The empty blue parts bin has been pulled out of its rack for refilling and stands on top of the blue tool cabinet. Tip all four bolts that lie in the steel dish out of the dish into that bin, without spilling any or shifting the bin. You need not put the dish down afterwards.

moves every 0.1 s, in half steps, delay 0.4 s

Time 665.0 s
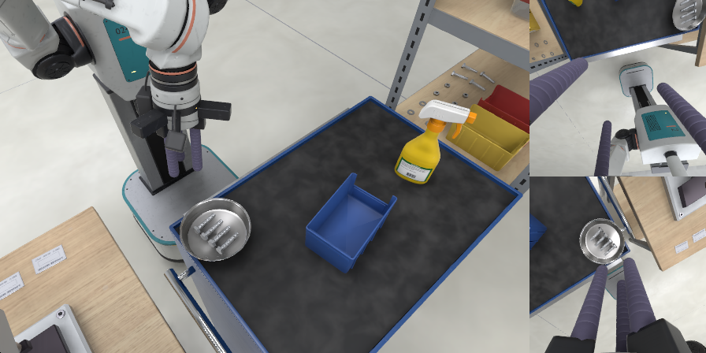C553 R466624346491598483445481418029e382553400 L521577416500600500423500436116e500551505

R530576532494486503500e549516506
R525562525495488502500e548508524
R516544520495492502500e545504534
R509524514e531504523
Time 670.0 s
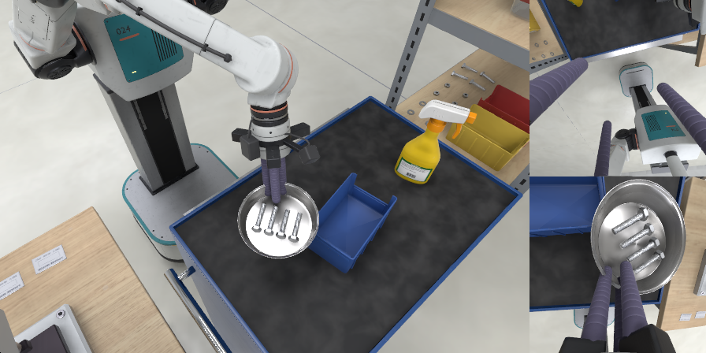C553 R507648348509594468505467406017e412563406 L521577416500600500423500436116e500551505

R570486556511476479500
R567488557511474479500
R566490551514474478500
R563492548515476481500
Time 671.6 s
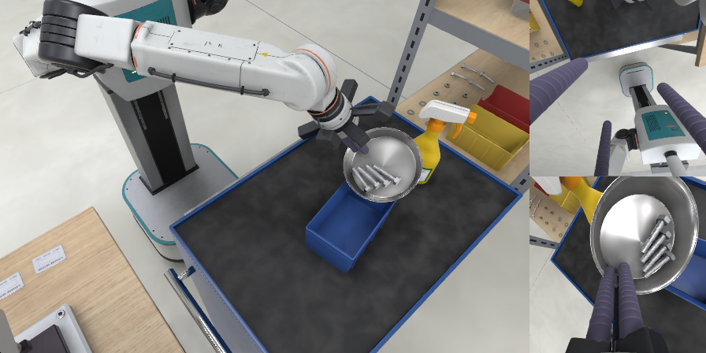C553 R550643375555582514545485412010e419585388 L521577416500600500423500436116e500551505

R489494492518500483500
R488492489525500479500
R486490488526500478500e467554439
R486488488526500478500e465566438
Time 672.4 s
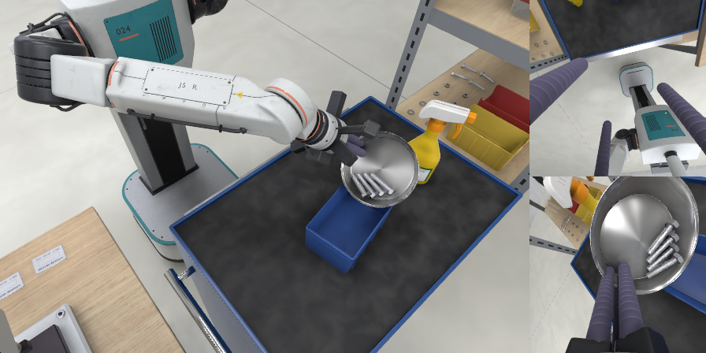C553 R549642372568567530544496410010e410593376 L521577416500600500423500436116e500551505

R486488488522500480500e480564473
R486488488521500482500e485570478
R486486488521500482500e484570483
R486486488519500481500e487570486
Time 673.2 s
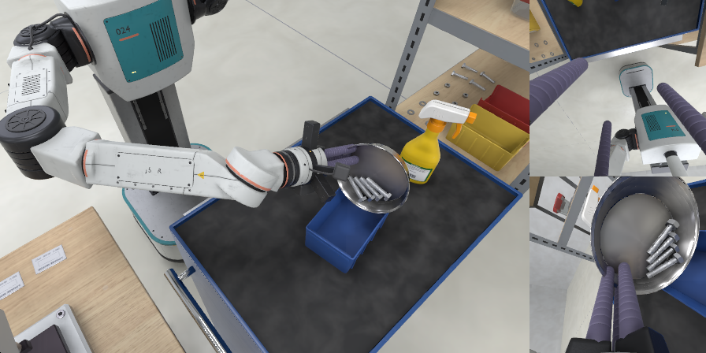C553 R544638366582531548545515412010e396620361 L521577416500600500423500436116e500551505

R484486487520500479500
R484482487519500481500e504562509
R485480485521500482500e507562513
R485480485521500482500e509554514
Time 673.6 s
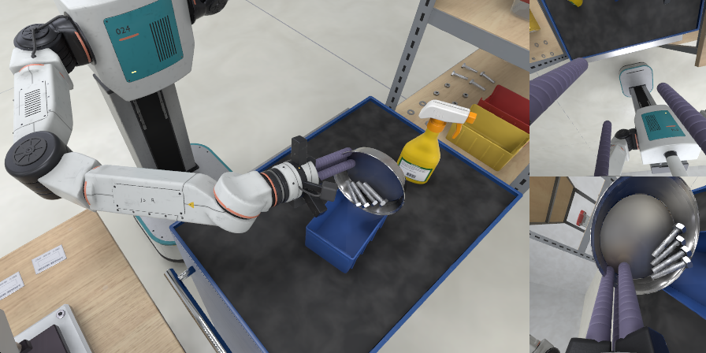C553 R541636363585513551548523415010e393634359 L521577416500600500423500436116e501551505

R486478488520500484500e510548515
R489478492517500486500e510540515
R491484495510500490500e512526511
Re510512507
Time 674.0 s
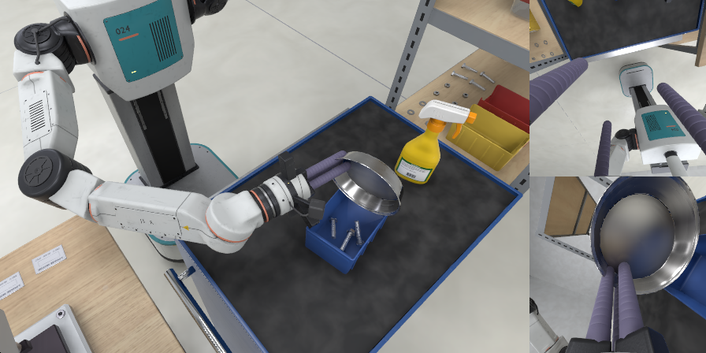C553 R538632359586493551551530419010e392647360 L521577416500600500423500436116e501551505

hold
hold
R498496504501500498500
R500496504500500500500
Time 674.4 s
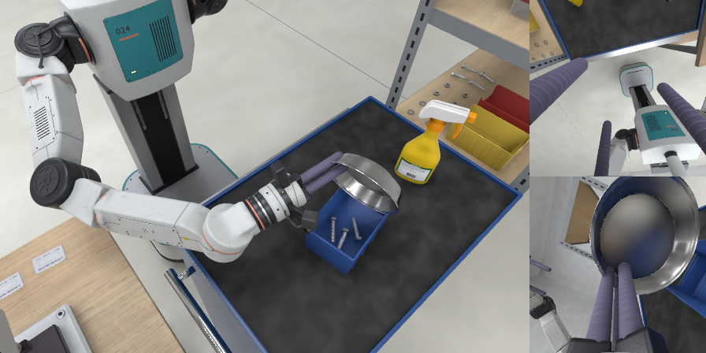C553 R536629356584480550554534422010e392656362 L521577416500600500423500436116e501551505

R503496511490500506500
R509496516483500511500
R513496523475500516500
R514496524471500521500
R514490524470500522500
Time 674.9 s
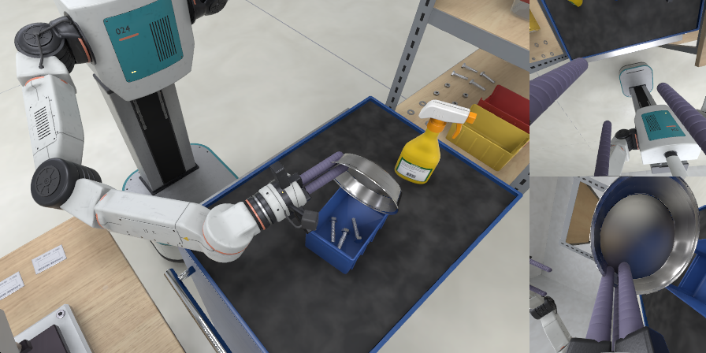C553 R536629356585480550553534423010e392656363 L521577416500600500423500436116e501551505

R514488525470500522500
R506488523471500521500
R498490521471500521500
R484492521470500522500
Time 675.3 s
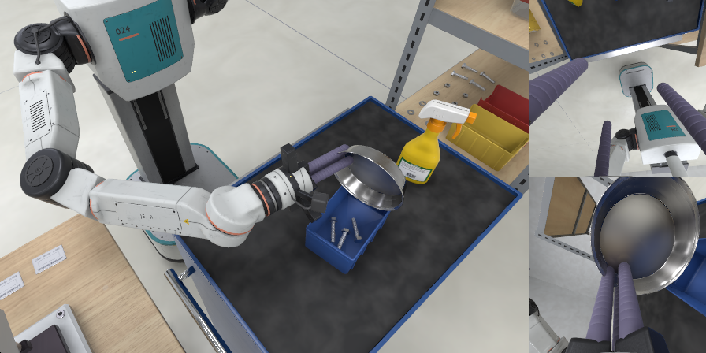C553 R539629361586500552550528418010e393645360 L521577416500600500423500436116e501551505

R475492521470500522500
R465494518469500520500
R459496517469500520500
R451496515471500521500
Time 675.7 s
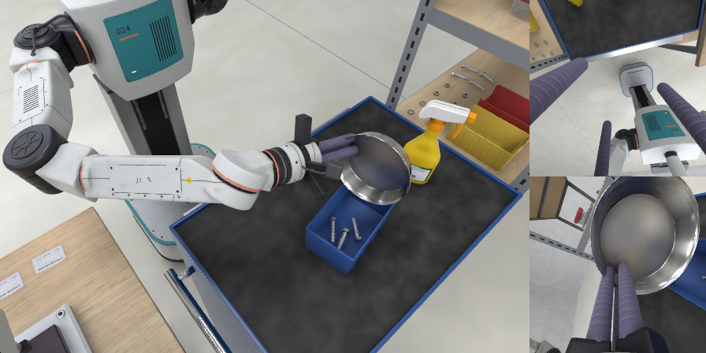C553 R541628365583526549546517413010e394628360 L521577416500600500423500436116e501551505

R448496513472500523500
R443498513470500522500
R441498512470498522500
R440498511470498522500
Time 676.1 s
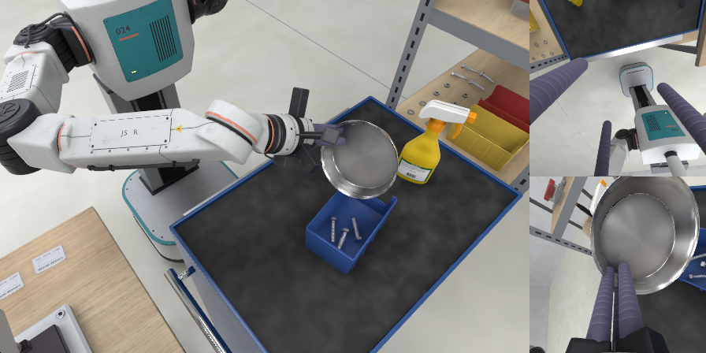C553 R535628369577550540543505410010e390613360 L521577416500600500423500436116e501551505

R441496509470500522500
R442496507470500522500
R444498506472498523500
R449500506472498523500
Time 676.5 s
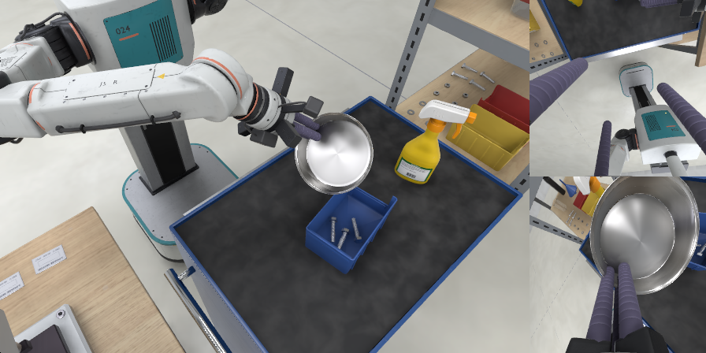C553 R523628371566570526543493410010e383598362 L521577416500600500423500436116e501551505

R456500506470500522500
R464504503470500522500
R471506503472500523500
R481506501476500519500
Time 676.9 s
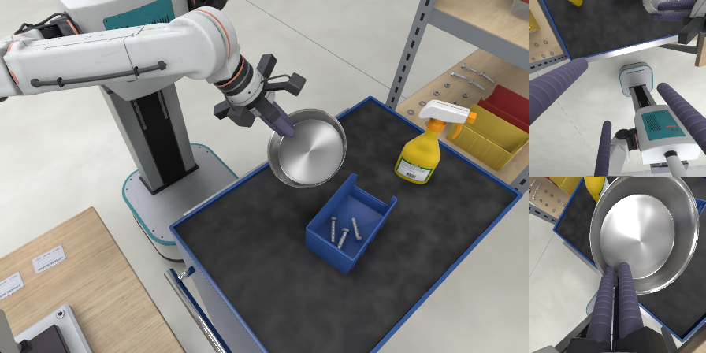C553 R510628373552585509546481413010e379586367 L521577416500600500423500436116e501551505

R490506501481498515500
R495504502489498508500
R499498502
R497496501498500499500
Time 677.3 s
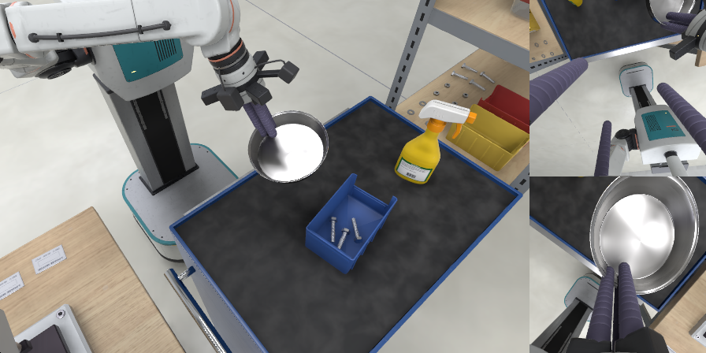C553 R502630373536593490550471418010e381575374 L521577416500600500423500436116e501551505

hold
hold
hold
hold
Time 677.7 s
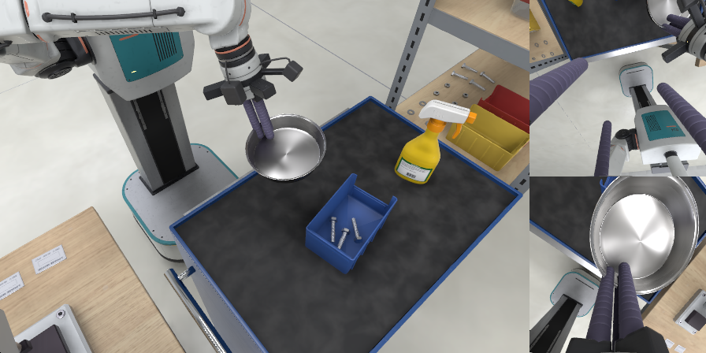C553 R501631373529594482552468421010e384572378 L521577416500600500423500436116e501551505

R499496502
hold
hold
hold
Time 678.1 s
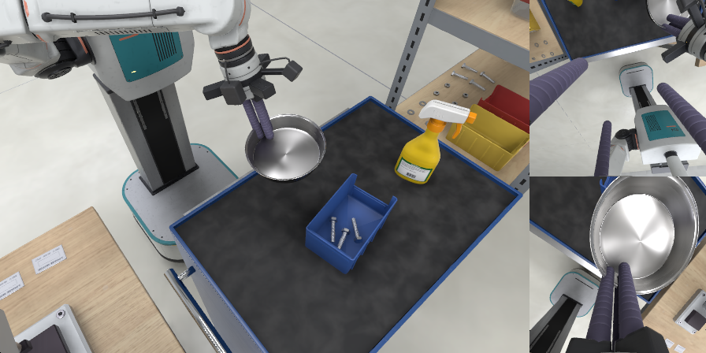C553 R501631373529594482552468421010e384572378 L521577416500600500423500436116e501551505

hold
hold
hold
hold
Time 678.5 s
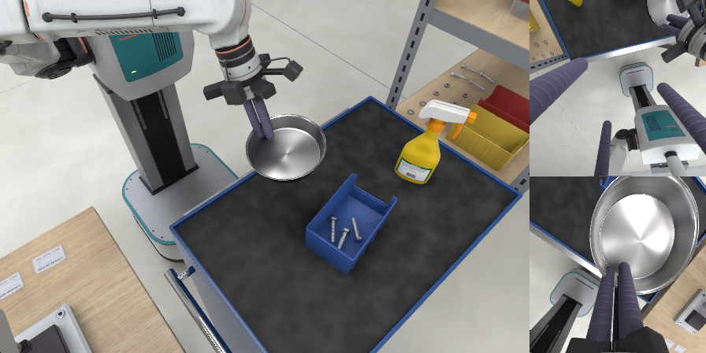C553 R501631373529594482552468421010e384572378 L521577416500600500423500436116e501551505

done
